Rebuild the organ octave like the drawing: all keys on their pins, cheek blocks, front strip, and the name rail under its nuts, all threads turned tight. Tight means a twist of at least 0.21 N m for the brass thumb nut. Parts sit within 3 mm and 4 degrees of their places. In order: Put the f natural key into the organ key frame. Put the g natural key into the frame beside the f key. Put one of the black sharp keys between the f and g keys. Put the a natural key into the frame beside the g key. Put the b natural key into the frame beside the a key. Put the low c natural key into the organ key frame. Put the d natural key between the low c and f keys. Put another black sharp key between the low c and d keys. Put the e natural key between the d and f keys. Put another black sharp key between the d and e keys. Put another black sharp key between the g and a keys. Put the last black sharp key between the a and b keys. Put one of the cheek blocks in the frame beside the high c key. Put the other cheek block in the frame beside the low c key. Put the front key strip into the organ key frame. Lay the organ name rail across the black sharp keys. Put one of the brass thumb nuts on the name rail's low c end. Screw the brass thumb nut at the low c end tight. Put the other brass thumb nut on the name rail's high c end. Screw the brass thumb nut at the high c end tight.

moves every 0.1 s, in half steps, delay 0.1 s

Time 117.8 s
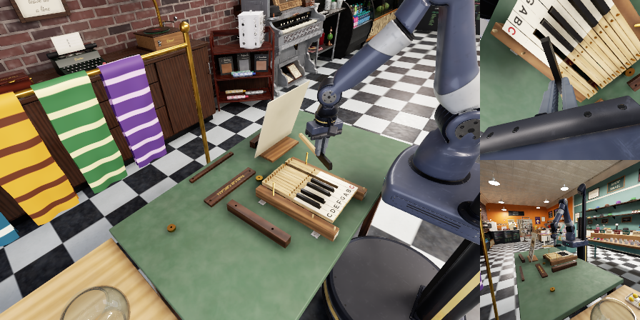C538 R563643431501600500410501456010e609515417

R499526470498432500500
R500544480500454500500
R501554490500478502500
R502548498500492502500
R502530500500498500500
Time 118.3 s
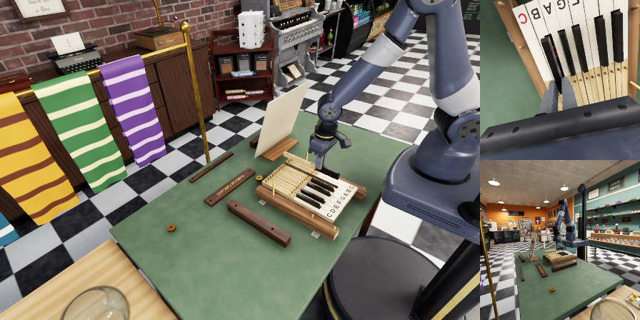C538 R563654426501600499432500426010e600520417

R502514500
hold
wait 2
R502500500
R504502500
R504508500
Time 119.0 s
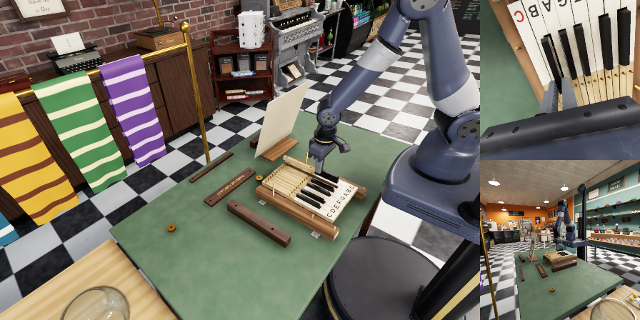C538 R563657426501600499432500426010e598521418

R502514500
R502524500
R502530500
R502528500
R502522500
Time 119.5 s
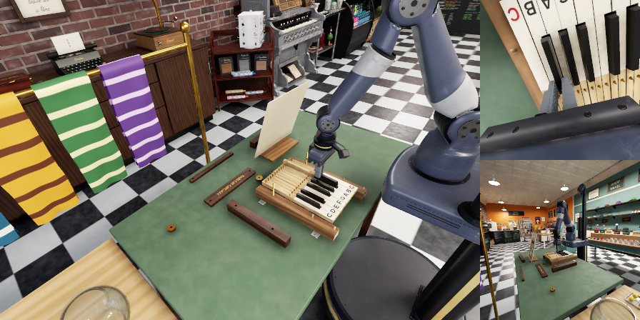C538 R563663426501600499433500426010e592525419

R502512500
hold
hold
R502498500500500502510
R502498500500500500508
